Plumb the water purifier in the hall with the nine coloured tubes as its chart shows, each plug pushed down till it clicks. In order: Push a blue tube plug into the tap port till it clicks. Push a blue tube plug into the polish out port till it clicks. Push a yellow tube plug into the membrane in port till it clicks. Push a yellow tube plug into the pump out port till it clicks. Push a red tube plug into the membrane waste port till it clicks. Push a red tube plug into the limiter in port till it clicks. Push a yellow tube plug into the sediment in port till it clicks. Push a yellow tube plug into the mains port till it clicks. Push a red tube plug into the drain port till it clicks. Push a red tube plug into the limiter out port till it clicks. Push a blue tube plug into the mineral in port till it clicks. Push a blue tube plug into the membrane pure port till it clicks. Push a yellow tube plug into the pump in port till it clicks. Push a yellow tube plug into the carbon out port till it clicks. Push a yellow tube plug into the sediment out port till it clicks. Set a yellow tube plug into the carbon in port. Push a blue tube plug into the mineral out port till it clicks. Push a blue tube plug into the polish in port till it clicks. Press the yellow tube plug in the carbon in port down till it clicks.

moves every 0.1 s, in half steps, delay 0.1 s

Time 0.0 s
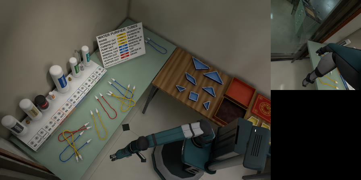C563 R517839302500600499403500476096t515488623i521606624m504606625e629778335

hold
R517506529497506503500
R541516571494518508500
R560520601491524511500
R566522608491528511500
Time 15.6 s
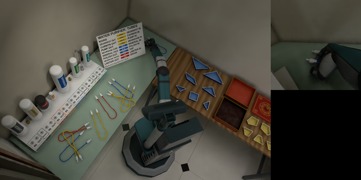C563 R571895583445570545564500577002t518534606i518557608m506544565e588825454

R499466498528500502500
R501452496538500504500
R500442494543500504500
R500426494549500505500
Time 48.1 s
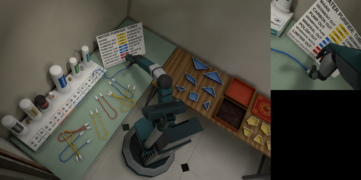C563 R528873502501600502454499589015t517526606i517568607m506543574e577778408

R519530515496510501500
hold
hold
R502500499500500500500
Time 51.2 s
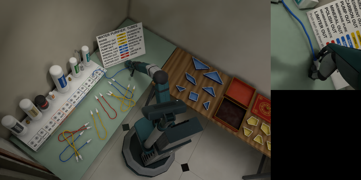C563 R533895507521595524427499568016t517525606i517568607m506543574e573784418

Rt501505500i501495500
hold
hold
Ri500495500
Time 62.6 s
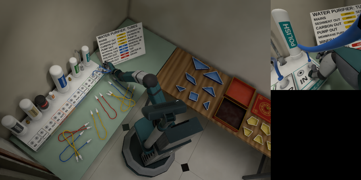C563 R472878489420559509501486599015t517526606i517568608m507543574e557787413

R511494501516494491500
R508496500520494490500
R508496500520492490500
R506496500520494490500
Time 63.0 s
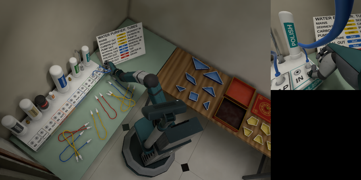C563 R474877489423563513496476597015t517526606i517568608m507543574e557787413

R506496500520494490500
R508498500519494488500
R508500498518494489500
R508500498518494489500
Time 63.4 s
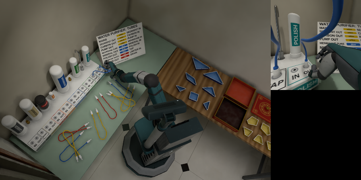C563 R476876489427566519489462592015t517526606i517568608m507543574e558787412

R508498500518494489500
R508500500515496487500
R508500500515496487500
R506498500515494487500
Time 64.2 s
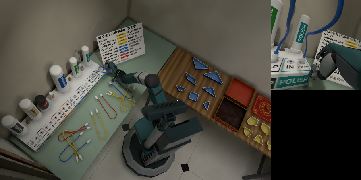C563 R480876490439573530474445579015t517526606i517568608m507543574e559786412

R508498498515496487500
R508500498515496487500
R507500496516494485500
R507500496516494485500
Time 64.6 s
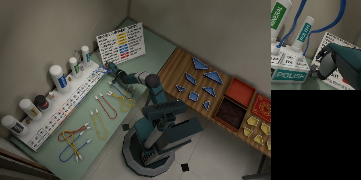C563 R482876489445575537466439572015t517526606i517568608m507543574e560785411

R509500493516494485500
R510502493516494485500
R512502492516494483500
R512500492518494482500
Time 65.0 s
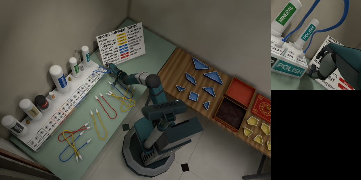C563 R484876488453576545454435561015t517526606i517568608m507543574e561784410

R514500492520494482500
R516502491519494480500
R515502494515496485500
R507502496506498492500
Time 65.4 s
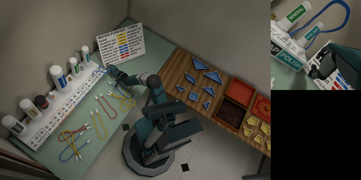C563 R488876487461575554443435550015t517526606i517568608m507543574e562783409

hold
R500500500500500500500
hold
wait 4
R533494462500498492500
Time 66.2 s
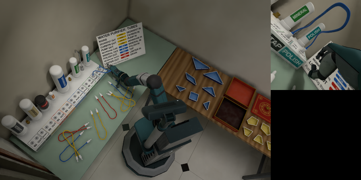C563 R488877487462575555441435548015t517526606i517568608m507543574e562783409

R560488420499494482500
R552484400501488475500
R526488401504480470500
R498490405509474466500
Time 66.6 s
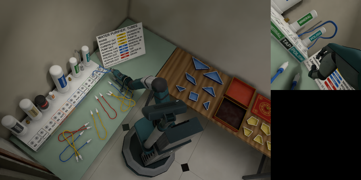C563 R497875473468578553432442545015t517526606i517568608m507543574e569776399

R483490405511468466500
R473492406513466467500
R471494404516462468500
R467494401518460470500
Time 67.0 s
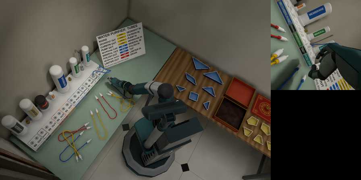C563 R495873454476581554413458524015t517526606i517568608m507543574e577771387

R465496400518460474500
R463500398516460477500
R460506397517460479500
R458510396516458483500
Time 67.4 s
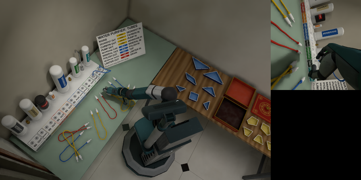C563 R489872434476578558403475493015t517526606i517568608m507543574e581770381

R457518394515458485500
R455524392515460485500
R452530389515460487500
R447538388514460490500
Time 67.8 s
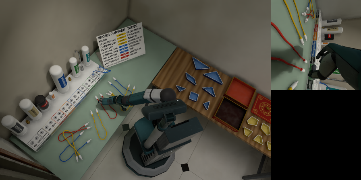C563 R480875414468574559408490463015t517526606i517568608m507543574e578770379

R449538394510464493500
R466526426505476496500
R488510466502490499500
hold
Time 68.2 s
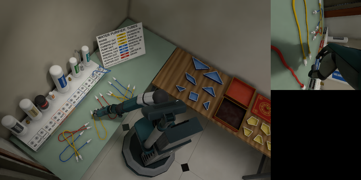C563 R470882395459571557418499442015t517526606i517568608m507543574e568773377

hold
hold
hold
R499500498
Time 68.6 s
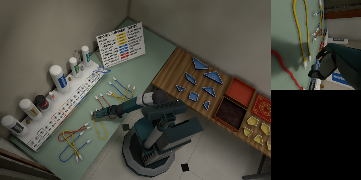C563 R470882394458571556419499441015t517526606i517568608m507543574e567773377

hold
R499500498
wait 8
R501500502
hold
hold
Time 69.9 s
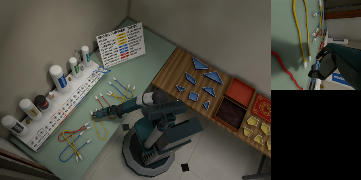C563 R470882393458571556419499441015t517526606i517568608m507543574e567773377

hold
R499506502498502499500i500499500
R497512505t500503499i501496499m500500498
R497514505498502499500t500501500i500498500m499500500
R497514505497504497500t500503499i501496499m500500498
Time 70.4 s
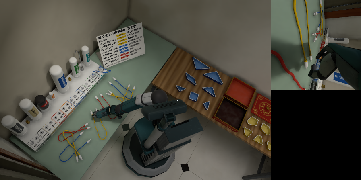C563 R469884394459572556418499442012t517527606i518566607m507543573e566773377

R497514505t500499501i500501501m500500501
R497516505498502499500
R498516507498502499500
R498514507498502499500
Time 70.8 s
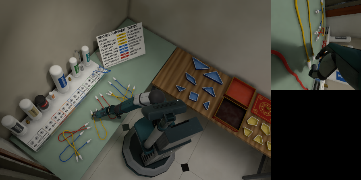C563 R469887395462574555417499444013t517527606i518566608m506543574e563774378

R497514505499502498500
R497514505499502498500
R497514505
R497514505
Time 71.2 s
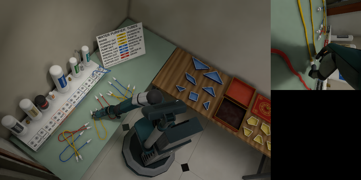C563 R468890396463575555416499445013t517527607i518566608m506543574e560776379

R497514505
R497514505500502500500
R497514505
R499512504
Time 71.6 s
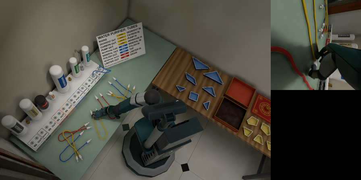C563 R468894397464575555416499446013t517527607i518566608m506543574e557777379

hold
R501504502
hold
hold
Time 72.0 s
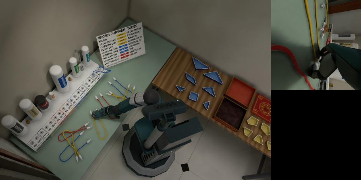C563 R467894398464575556416499446013t517527606i518567608m506543574e555778380

Rt500505500i500495500
hold
Ri501495500
Ri501495500
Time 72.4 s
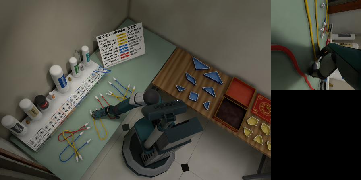C563 R467895398464575556416499446007t517531606i518563608m506543574e555778380

R502502499500500500500i501495500
Rt500502500i500495500
Rt501498500i500499500
Rt501502498i500498498m499495501
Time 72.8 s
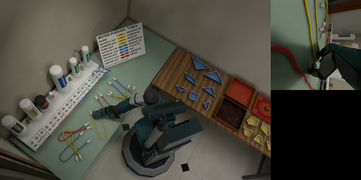C563 R467894398464575556416499446004t517532607i518559608m506543574e555778380

Rm499496502
Rm499496502
Rt500501500i500498500m500497504
hold
Rm500498504
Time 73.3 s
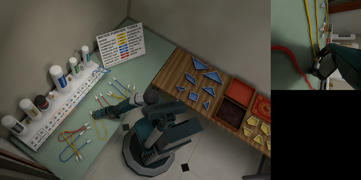C563 R468895398464575556416499446000t517533606i518559607m506537578e555778380

Rm500498504
Rm500498504
Rm500499505
Rm500499505
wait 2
R500500500
R500498500
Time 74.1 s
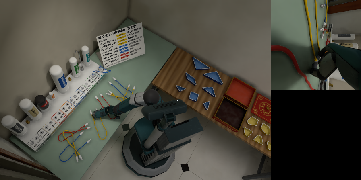C563 R468894398464575556416499446000t517533606i518559607m506534587e555778380

R501494502
R501490502501500502500m500499504
R500480500501500512500
R502470499503500526500
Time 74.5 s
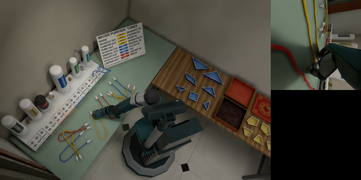C563 R468893398463574556416498446000t517533606i518559608m506533589e556777380

R502460501506500534500m500500502
R501454504507500538500m499501502
R492446509508500541500m499501503
R485436513511500547500
